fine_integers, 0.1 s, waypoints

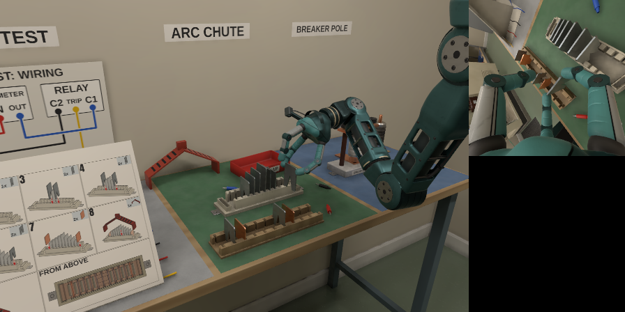R 442 -1 1000, 27 66 -70, -28 -65 -71, 51, tips 0 -30 150, 31 18 152, -30 18 152. Base. Camera 41 744 1361, 57 -73 -38, -79 -62 -1
44178,-135,99973,-23130,4659,-1845,5086,0,-2974,15025,3143,1814,15198,-3045,1758,15179,0,0,0

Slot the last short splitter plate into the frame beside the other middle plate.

50036,-3196,98881,-23137,4697,-1915,3738,0,-2944,15093,2239,1270,14947,-2150,1219,14940,0,0,-11
